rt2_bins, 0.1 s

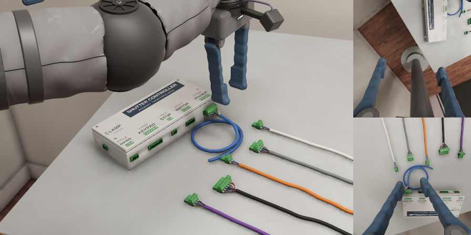R 662 -110 110, -1 0 -100, -92 -40 1, 40. L 404 101 310, 0 0 -100, -7 -100 0, 124. Camera 203 -825 657, 36 73 -58, 87 -49 -9

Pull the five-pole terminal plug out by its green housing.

0 129 130 125 128 128 123 172 128 128 128 128 128 128 0
